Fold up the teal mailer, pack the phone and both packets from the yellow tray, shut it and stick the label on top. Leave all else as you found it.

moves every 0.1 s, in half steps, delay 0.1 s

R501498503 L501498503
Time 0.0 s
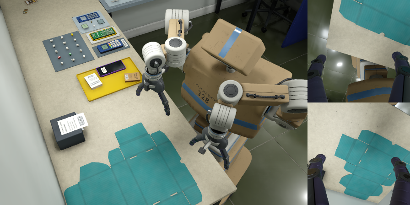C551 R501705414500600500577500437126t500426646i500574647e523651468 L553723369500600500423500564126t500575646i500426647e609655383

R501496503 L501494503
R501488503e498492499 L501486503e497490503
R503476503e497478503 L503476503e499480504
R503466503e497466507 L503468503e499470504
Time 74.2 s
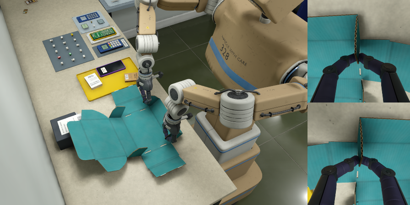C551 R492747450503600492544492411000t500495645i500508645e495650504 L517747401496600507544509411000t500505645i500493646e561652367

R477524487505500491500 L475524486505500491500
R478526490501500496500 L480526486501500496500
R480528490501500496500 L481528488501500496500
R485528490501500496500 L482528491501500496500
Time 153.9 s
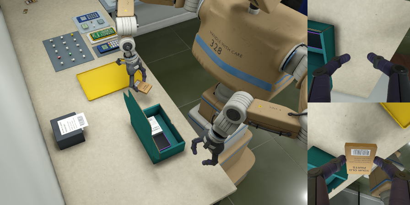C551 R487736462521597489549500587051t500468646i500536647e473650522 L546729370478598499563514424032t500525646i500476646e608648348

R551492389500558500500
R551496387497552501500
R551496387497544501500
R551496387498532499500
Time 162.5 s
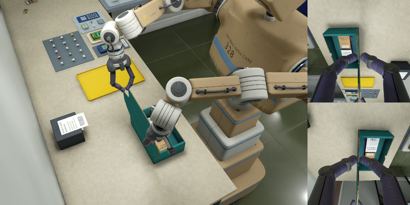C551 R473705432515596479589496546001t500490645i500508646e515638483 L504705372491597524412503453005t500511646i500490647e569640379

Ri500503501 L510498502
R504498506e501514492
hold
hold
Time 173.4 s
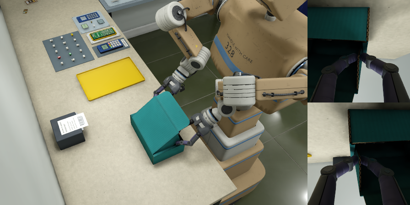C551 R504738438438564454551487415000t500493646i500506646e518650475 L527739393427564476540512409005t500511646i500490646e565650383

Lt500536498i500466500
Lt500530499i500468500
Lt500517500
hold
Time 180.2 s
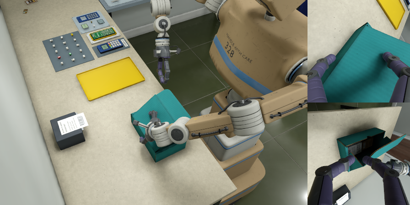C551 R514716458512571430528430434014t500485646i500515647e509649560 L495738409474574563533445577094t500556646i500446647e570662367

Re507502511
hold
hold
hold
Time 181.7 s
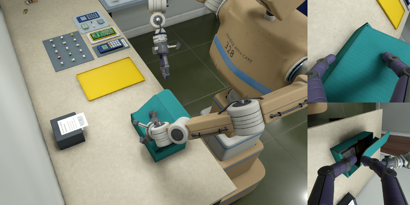C551 R516713456519567428511426434005t500489646i500511647e510649560 L495738409475573563533445577093t500556646i500445647e570662367

R512504430500532442500t500505500
R510504429501530441500t500502499i500496498
R511504427499532440500t500505498i500492496e474530445
R512504430499532442500t500504498i500493497
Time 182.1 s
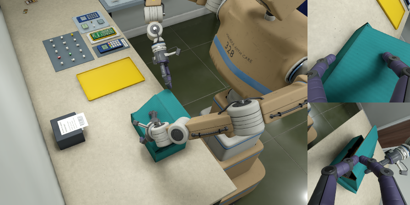C551 R518713442529557423465431436000t500493646i500507647e504653550 L495738409475574563532445577093t500555646i500445647e570662367

R512506428499534442500 Lt500499501
R512508428500532442500
R506518440500526455500
R496532460500516472500t500503499
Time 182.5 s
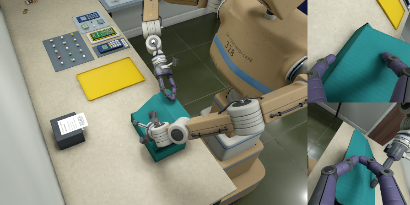C551 R521715427532544416427455449000t500493646i500506647e500662539 L495738409474573563532445577093t500555646i500445647e570661367

R495532479499508487500
R500520494500504496500i500494498
R504510501 Lt500500499
R506506502i500495498
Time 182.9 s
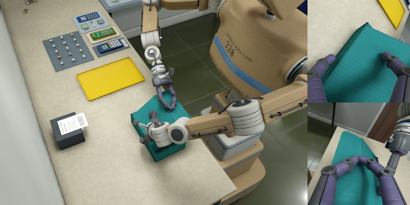C551 R520721421531540414418466455000t500493646i500506647e500669534 L495738409475574563533445577092t500555647i500445647e570661367

Rt500502498 Lt500501500
R504500501 Lt500501500
hold
hold
L504484506500496500500
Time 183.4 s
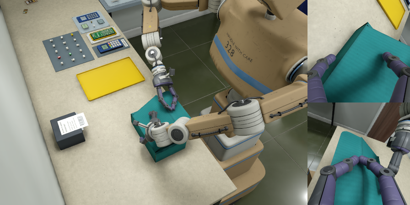C551 R520722422531540414418466455000t500493645i500506647e500670534 L495738409475574563533445577093t500555646i500445647e570661367

L503476510500492500500
Ri500496498 L507492511
L512512509
Rt500502499 L511512504
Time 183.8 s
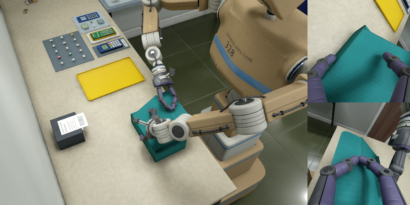C551 R520722422531540414418466455000t500493645i500506647e500670534 L495736410472574562530446578093t500556646i500445647e571658366

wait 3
Rt500502499
hold
L503496499
hold
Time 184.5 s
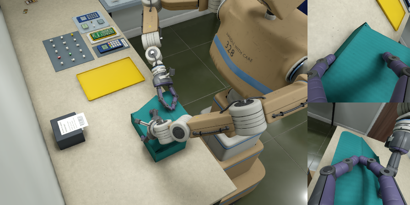C551 R520722422531540414418466455000t500493645i500506647e500670534 L496738411472574562530446578094t500556646i500445647e571659366

Li500500499
Ri500497498
Rt500501499
R507494503499500504500
R532480517490500515500 Li500500501
R559466531482500532500
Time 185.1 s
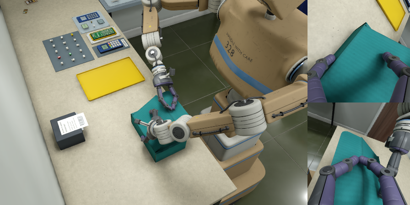C551 R520721422531540414418465455000t500492645i500506646e500670535 L496738411473574562530445578094t500555646i500445646e571659366

R576466542478500541500
R576476542479500539500
R548486525486500525500
hold
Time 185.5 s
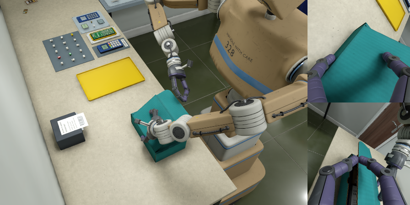C551 R534715430521534408430439462000t500492645i500506646e503673544 L496737411472574562530445578094t500555646i500445647e571659366

hold
R503498499
R501500498497500501500e498496495
R485514490492500514500t500502500e499510491
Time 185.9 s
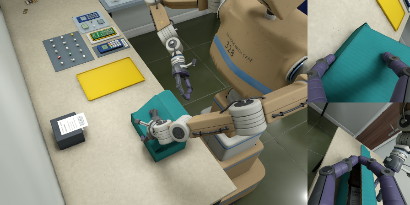C551 R536715431520533407433436463000t500492645i500506646e503674545 L496738411473574562530445578094t500556646i500445647e571659366

R469528480486498525500i500496499
R473526481488498519500
R485516490494500511500
R497516497
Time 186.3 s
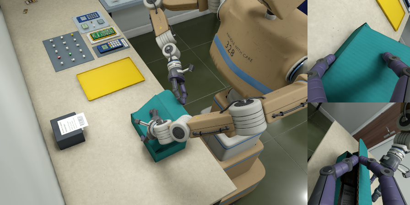C551 R530720427517528405442425468000t500492645i500505646e504678543 L496738411473574562530445578094t500556646i500445647e571659366

R500524500499502504500t500507497i500492496
R502534501498502506500t500517491i500478487
R500540500498500506500t500525485i500467477
R499540497502496511500i500468476
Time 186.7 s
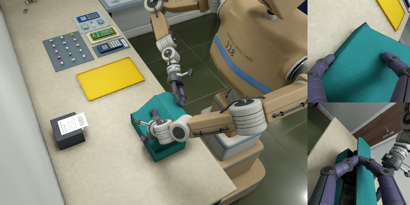C551 R530725427516527405444423469000t500495644i500502645e505682543 L496737410472574562530445578095t500556646i500444647e571660366

R495536496506492517500i500467476
R490528492516482525500e481468465
R485522488528472534500i500467477 Li500503499
R481514482541466545500t500524486i500466476
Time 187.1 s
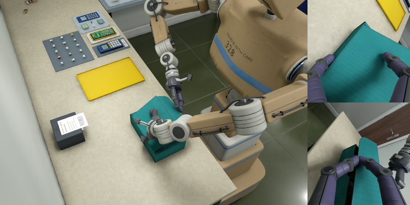C551 R529733427521536409460418459000t500495644i500503645e502678537 L496737411472574562530446578096t500556646i500443647e571659366

R479508481550462555500 Li500504500
R477502481556462566500
R479500481554468572500e510374354
R479498481547476578500e533386350 Li500504501e500510500
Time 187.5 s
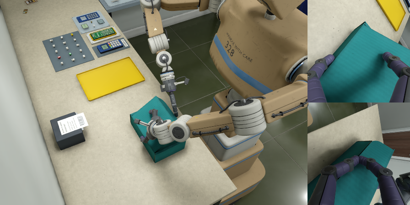C551 R525736423520572434507432427000t500494645i500504646e499655513 L496738410472574562530446578095t500556646i500444646e571659366

R480498484537484578500e551412359
R488498491521492553500e544450407 L506498502500498500500i500505501
Re521480463 Li500505501
R497496503
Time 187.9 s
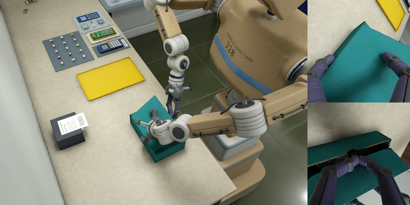C551 R522737421491587452540459418000t500494645i500504646e507643494 L496737410472573562530446578095t500556646i500444646e571660365

hold
hold
R494498500499500502500 L504506501i500505500
R490502498498498506500 L506514502
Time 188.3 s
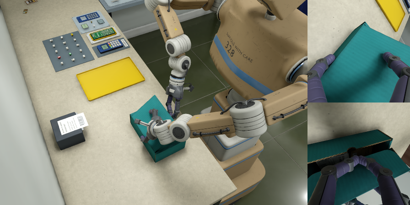C551 R521737421490587452540459418000t500494645i500504646e507643494 L496737410472573562530445578095t500557646i500445647e571660365

R494508500493500512500 L505520504t500498501
R499510502489500517500 L505524504t500496501i500503501
R503508503489500517500 L505524504t500493501i500502501
R505504504492500514500t500522487i500468478 L505522504t500492501i500502501
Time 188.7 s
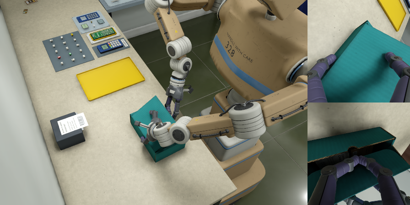C551 R520739421485584449544459420000t500494645i500504646e507645493 L495740410472573562530445578097t500561645i500447646e571663366

R507500505t500525485i500465475 L506520502t500491501i500501500
R507498505 L506520502t500490501
R507498505501502498500 L506520502
R509496505503502493500 L506518502t500489501
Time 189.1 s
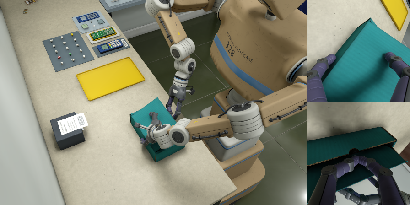C551 R521739421480582446547460421000t500494645i500504646e507646492 L495743410472573562530445578097t500560645i500446647e570665367

R517494511501500481500 L506516502t500488502i500501501
R521490517499500474500 Lt500487502
R517490513499500480500 L504508501t500488501
R511494506 L504504500
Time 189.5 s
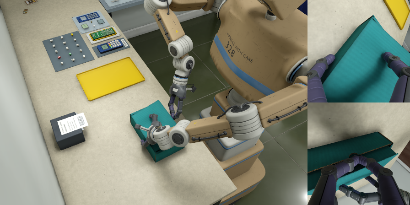C551 R525739424490584447540454421000t500495645i500504646e505647498 L496746411472573562530445578094t500554647i500444647e570667367

Rt500524485 Li500503500
Lt500494500
R500494506500502500500 L504504500i500504500
R487466536496508500500t500516490i500474483e491476540 L504510500t500495500
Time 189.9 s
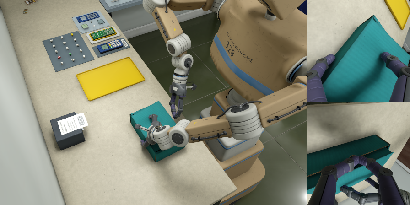C551 R526738424492584446539453421000t500494645i500504646e504646498 L495746411472573562530445578092t500553646i500445647e570667368

R469438565489516500500t500501497i500495495e486456582 L506516500t500495500
R447444585483530500500t500489500i500511500 L506518502t500495500
R427466590477542500500t500488501i500513501 L506518502t500495500
R412478584472552500500t500491502 L506518502t500496500
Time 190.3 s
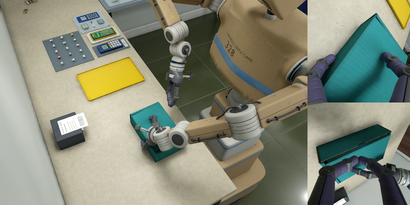C551 R519729436485580442530448420000t500491644i500506645e502641513 L495748410472573562530445578092t500554646i500445647e570669368

R406480567468558501500e500564630 L506516502
R396486537463566501500 L506512500t500496501
R388492509461572502500t500501500 L507500498i500502500
R381496481459576501500 L507462488i500501500
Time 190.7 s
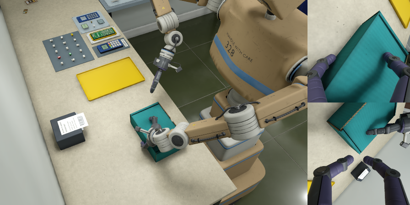C551 R498725449459566436497429429018t500482646i500517647e501652539 L495750410472573562530445578093t500556645i500446647e570671369

R386498461457574501500i500499500e488554436 L505418474499496497500
R388496451456576503500t500501500e492570414 L515396467504484489500t500500501
R396496452459572501500e501582413 L525404467511470476500t500504499i500499500
R443498470474544501500 L531434473519454467500t500504499
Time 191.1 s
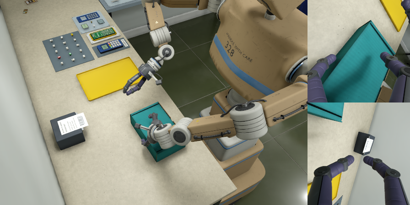C551 R468725443424546455465411470016t500483646i500516647e499670525 L497734405471574561520442579089t500552647i500447647e574655360

R483496487 L535460477523444457500
L533474480524440454500i500499500
R505496498499500502500 L533478480524438454500
L532482482524440454500
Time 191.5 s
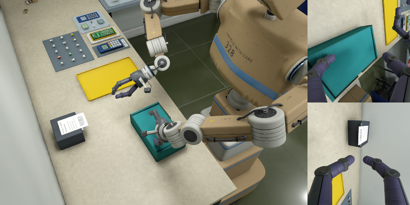C551 R462725441418543462462409482016t500484646i500516646e500672523 L503727401469573561476432569092t500555646i500446647e580652352

R503496499 L534484483524440454500
L535486486522440453500
L538490491522440453500
L542494497525438452500
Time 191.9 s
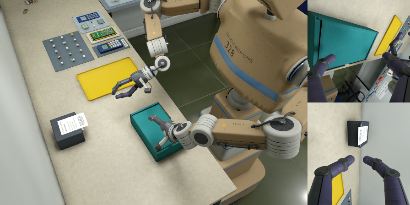C551 R462725441418542462462409482016t500484646i500516646e500672522 L510724397467574559429439536093t500555646i500446647e587653345

L547500501525438452500
L549506506522442453500
L553510512523440451500
L556512517525440452500
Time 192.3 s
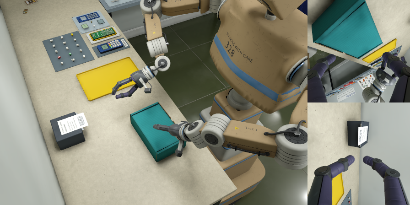C551 R463725441418542462462409482016t500484646i500516646e500672522 L519724397467575557406467489093t500555646i500446647e594655339

L554512516523446455500
L532506510515466472500
L513500505
hold
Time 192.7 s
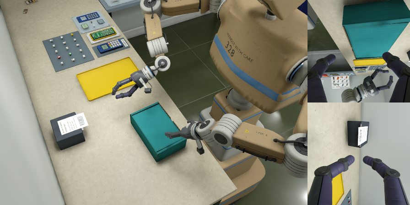C551 R463725441418542462462409482016t500484646i500516646e500672522 L529727399468577556413499451093t500555646i500446647e600660335

hold
L502498501500500500500
hold
B503500501
L501498503 B510500502
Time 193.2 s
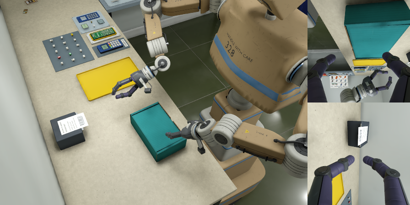C551 R462725441418542462462409482016t500484646i500516646e499672522 L529727399468577556413500451093t500555646i500446647e599660335

B520500504
B526501506
B526501507
B519500505
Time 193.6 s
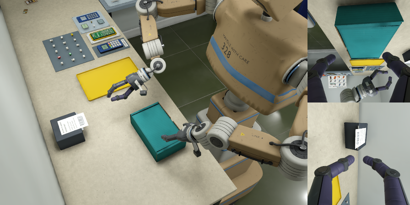C551 R455725434418542461462409481016t500484646i500516646e490672516 L521727394468577556413500450093t500555646i500446647e593660331

hold
hold
hold
hold
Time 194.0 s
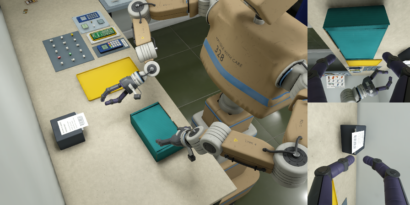C551 R453724432418542460463409481016t500484646i500516646e488672515 L520727392467577555414499450093t500555646i500446647e592660329

hold
hold
hold
hold
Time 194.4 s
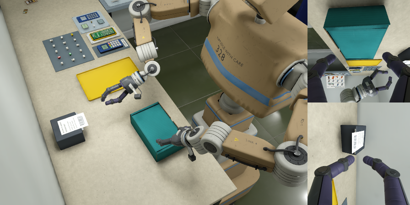C551 R452725432419542460462409481016t500484646i500516646e488672514 L519727392467577556414500450093t500555646i500446647e592660330

hold
hold
R476534489
R451570477
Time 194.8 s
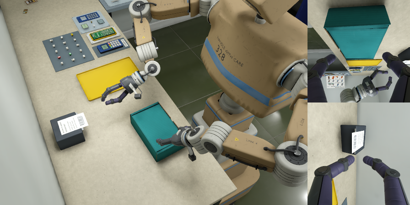C551 R452726432419542460462409481016t500484646i500516646e488671512 L519727392467577555414500450093t500555646i500446647e592660330

R433574468500500500500
R433562468
R458536480e511518459
R487508495
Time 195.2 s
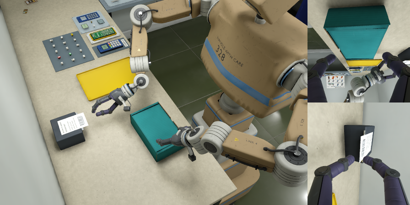C551 R438741425418542461462409481016t500484646i500516646e490673501 L519727392467577555414500450093t500555646i500446647e592660330

hold
hold
R484498492 Lt500494500i500505500
R466500483
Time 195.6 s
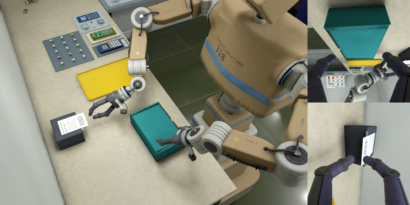C551 R437741425419542460462409481016t500484646i500516646e490673500 L519727392467577555414500450093t500555646i500446647e592660330

R457502479 Li500505500
R461502483 Li500505500
R478498490 Li500505500
R494496498 Lt500498500i500505500
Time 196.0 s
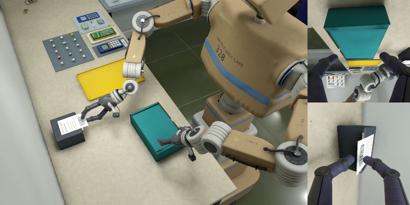C551 R428742420419542460462409481016t500484646i500516646e492676496 L519727392467577555414500450080t500549646i500452647e592660330

Lt500497500i500505500
Lt500496500i500505500
Lt500497500i500505500
Lt500497500i500505500
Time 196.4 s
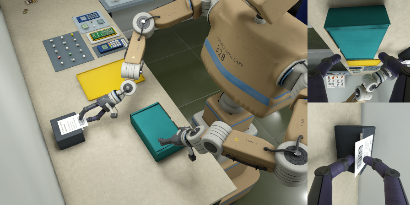C551 R428742420419542460462409481016t500484646i500516646e492676496 L519727392467577555414500450073t500546646i500457647e592660330

L501498503t500497500i500505500
R501498503 Lt500495500i500505500
Lt500495500i500505500
L501498503t500495500i500505500
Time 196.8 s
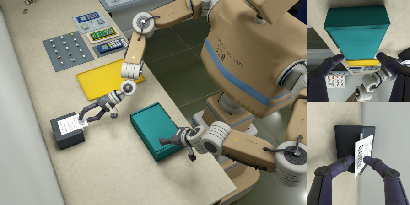C551 R428742420419542460462409481016t500484646i500516646e492676496 L519727392467577555414500450063t500542646i500463647e592660330

Lt500495500i500505500
Lt500495500i500505500
Lt500495500i500505500
Rt500504500i500495500 Lt500495500i500505500
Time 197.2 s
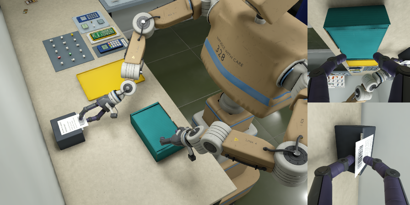C551 R428742420419542460462409481016t500484646i500516646e492676496 L519727392467577555414500450049t500535646i500469647e591660330

Lt500495500i500505500
R501496503t500504500i500495500 Lt500495500i500505500
Rt500504500i500495500 Lt500495500i500505500
Rt500504500i500495500 Lt500495500i500505500
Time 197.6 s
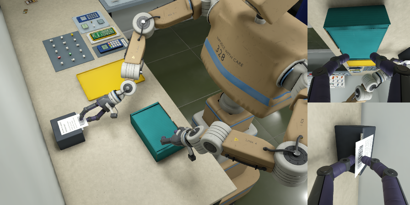C551 R428742420419542460462409481006t500488646i500511647e492676496 L519727392467577556414500450037t500529646i500475647e591660330

Rt500504500i500495500 Lt500495500i500505500
Rt500504500i500495500 Lt500495500i500505500
Rt500501500i500498499 Lt500495500i500505500
Rt500503498i500493496 Lt500495500i500505500
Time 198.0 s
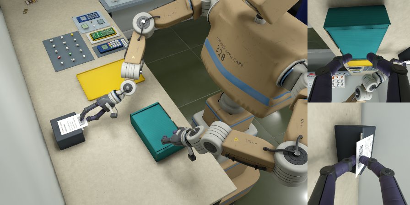C551 R428742420419542460462409481000t500491646i500508648e492676496 L519727392467577555414500450024t500522646i500481647e591660330

Rt500507496i500488494 Lt500495500i500505500
R503496503t500508496i500487494 Lt500495500i500505500
R511490506 L501496503t500495500i500505500
R519484512 Lt500495500i500505500
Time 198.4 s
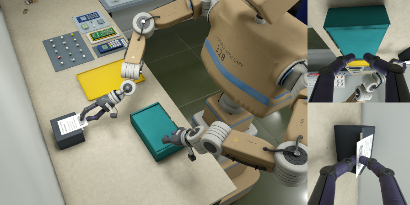C551 R428742420419542460462409481000t500492645i500507646e491675496 L519727392467577556414500450012t500516646i500487647e591660330

R536478518t500508497e491480518 Lt500495500i500505500
R545468523t500507497e489474524 Lt500495500i500505500
R554464527e489476530 Lt500495500i500505500
R563456532 Lt500495500i500504500
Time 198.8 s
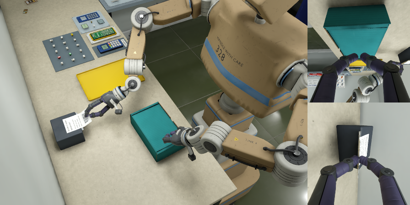C551 R435737424419542460462409481000t500494645i500506646e489670503 L519727392467576556414500450000t500509646i500493647e591660330

R566444534500500500500 Lt500499500i500503499
R573434532500494500500 Lt500492496i500514493
R580438522500476500500e492452550 Lt500496498i500508497
R586452511502456501500e497420546 Li500506498
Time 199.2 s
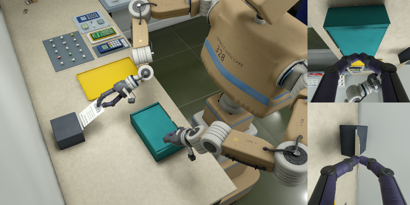C551 R450726430421543456463410480000t500494645i500506646e487664514 L519727392467576556414500450000t500507646i500495647e591660330

R580472503503444499500e500438556 Le495502502
R575484494503436499500e504484574 Lt500497499
R568488490500434500500e509520583
R566490489500432500500e513532578 Li500505497
